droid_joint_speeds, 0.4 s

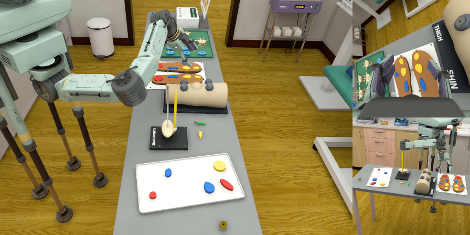R joints -6 102 -72 105 77 -81 98, 533 527 159, 31 52 -80, 33 -84 -43, 81. Torso joints 533. Base. Camera 1093 -448 798, -40 62 -68, 83 56 3

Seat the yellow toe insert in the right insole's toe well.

[0.08, 0.00, 0.06, 0.20, -0.12, 0.04, 0.14, 0.33, 0.000, 0.000, 0.000, 0.000]
